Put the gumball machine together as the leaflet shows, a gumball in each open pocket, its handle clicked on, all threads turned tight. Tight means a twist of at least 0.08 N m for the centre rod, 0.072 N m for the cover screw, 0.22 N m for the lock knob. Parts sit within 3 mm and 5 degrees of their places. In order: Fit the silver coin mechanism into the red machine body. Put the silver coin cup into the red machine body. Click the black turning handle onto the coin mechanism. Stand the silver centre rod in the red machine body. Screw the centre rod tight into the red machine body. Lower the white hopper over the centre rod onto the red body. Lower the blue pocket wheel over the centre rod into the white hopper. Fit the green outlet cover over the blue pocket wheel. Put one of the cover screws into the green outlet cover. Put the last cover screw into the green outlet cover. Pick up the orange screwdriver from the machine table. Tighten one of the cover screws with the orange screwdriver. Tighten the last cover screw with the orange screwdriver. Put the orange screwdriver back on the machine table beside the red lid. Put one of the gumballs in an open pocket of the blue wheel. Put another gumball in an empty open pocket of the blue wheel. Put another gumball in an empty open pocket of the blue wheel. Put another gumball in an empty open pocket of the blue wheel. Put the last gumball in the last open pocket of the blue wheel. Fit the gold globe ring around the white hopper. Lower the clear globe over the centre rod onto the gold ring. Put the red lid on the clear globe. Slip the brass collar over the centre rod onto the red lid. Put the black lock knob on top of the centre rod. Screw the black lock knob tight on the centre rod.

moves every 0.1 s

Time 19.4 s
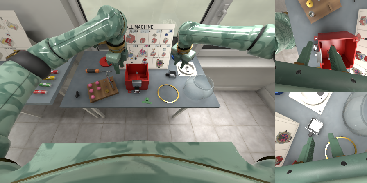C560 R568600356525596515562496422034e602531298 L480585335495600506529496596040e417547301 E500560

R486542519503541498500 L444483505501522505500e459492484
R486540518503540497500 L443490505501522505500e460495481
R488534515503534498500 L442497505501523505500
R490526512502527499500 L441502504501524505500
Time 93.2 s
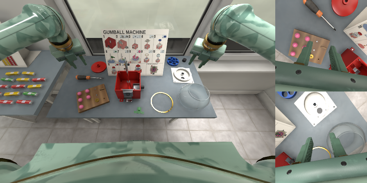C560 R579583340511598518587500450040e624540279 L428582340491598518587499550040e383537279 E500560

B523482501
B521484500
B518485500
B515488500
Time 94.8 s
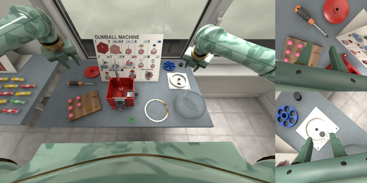C560 R580594344526593527578496438040e619546283 L419582340491598518587499550040e378538273 E500560

R502546516517520483500 L478500499
R502544516517519483500 L489500499
R501541514516518484500
R501532511513514487500 L499499500
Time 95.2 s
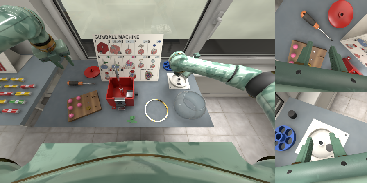C560 R581612351555576535557496418040e605558290 L411582339491598518587499550040e376538270 E500560

R501522507510510491500 L500499500
R500511503506505495500
R500504500
hold
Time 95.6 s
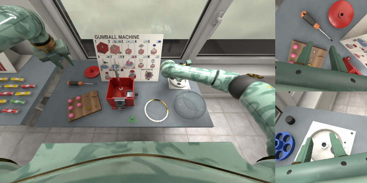C560 R581620353568564535546500411040e599563292 L411582340491598518587499550040e376538270 E500560

hold
R501508500
R501516500
R501520500
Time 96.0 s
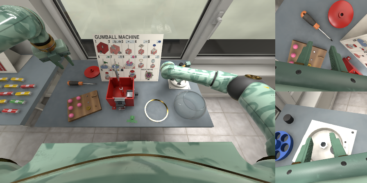C560 R581624353568564535546500411040e598564292 L411582340491598518587499550040e376538270 E500560

R501520500
R500518499
R499515499
R500508499
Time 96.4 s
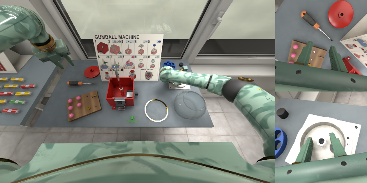C560 R581631353568564536546500411040e595567291 L411582340491598518587499550040e376538270 E500560

R500503499500500500500
hold
R500499500500500500460
hold
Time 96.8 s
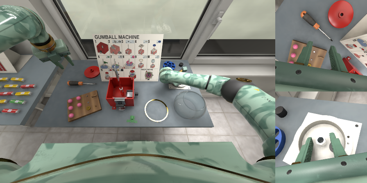C560 R581632353568564535546500411038e595568291 L411582340491598518587499550040e376538270 E500560

hold
hold
hold
hold
R499487499
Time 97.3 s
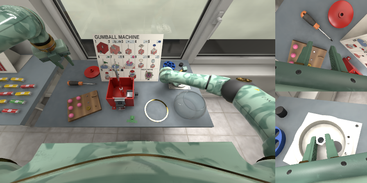C560 R581632353568564535546500411020e595568291 L411582340491598518587499550040e376538270 E500560

R497474499501502502500
R490462498504507508500
R481459495506513515500e506485505
R473457493507519520500e502483508
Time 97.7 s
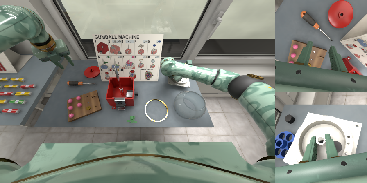C560 R576617352562572531534512407020e598563292 L411582340491598518587499550040e376538270 E500560

R467458492508523523500e499482510
R464460491508525524500e496480511
R463461489507527525500e496475512
R461461487505530525500
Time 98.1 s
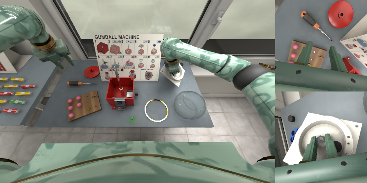C560 R561602348543588521491527404020e598555296 L411582340491598518587499550040e376538270 E500560

R461462486503532525500
R460463485501533524500
R460464484499534523500
R460466483497534522500
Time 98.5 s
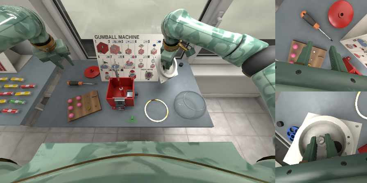C560 R545587342518598507441517421020e596542300 L411582340491598518587499550040e376538270 E500560

R459466483495535521500
R459467482492536519500e493481505
R460467482490536518500
R460468482488536517500
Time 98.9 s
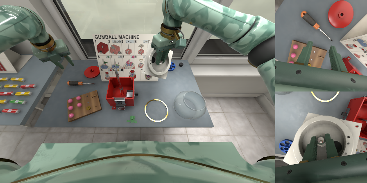C560 R529575335492599493409490460020e594534302 L411582340491598518587499550040e376538270 E500560

R460467482486536516500
R460469483483535514500
R460472483481534512500
R459476483479534510500
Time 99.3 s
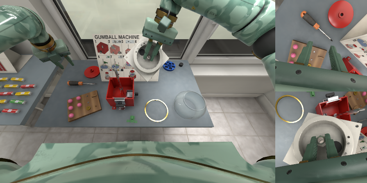C560 R512563329468593480405470513020e591528303 L411582340491598518587499550040e376538270 E500560

R458479484477534509500
R456484485475532508500
R454489486473531507500
R454496488471529505500
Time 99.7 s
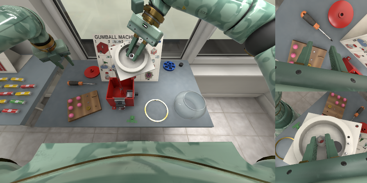C560 R494558323447579468426476563020e586527305 L411582340491598518587499550040e376538270 E500560

R454502489471527504500
R460505491475523503500e482517505
R469505494481517502500
R483502497489510501500
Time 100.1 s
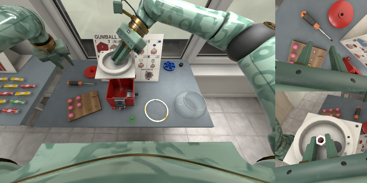C560 R479561320435566462448498585020e579532307 L411582339491598518587499550040e376538270 E500560

R493500498495504500500
hold
hold
hold
R499501500
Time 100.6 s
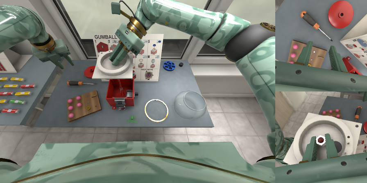C560 R478561320435565462450500586020e578533307 L411582340491598518587499550040e376538270 E500560

R497505500500501501500
R496509500
R498512500499500501500
R499513500
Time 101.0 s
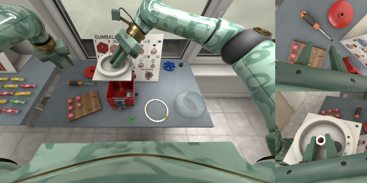C560 R477564320434564462450500587020e577535307 L411582340491598518587499550040e376538270 E500560

R500515500
R500517500
R500522499
R500528499
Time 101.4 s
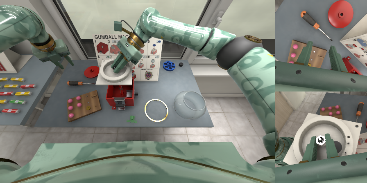C560 R477574320434564461450501586020e576540307 L411582340491598518587499550040e376538270 E500560

R499531500
R499531500
R499531500
R499531500
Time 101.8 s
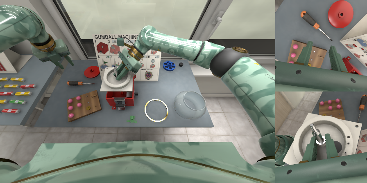C560 R477587320434564461450501586020e576548305 L411582340491598518587499550040e376538270 E500560

R499533500
R499531500
R499528500
R498522500
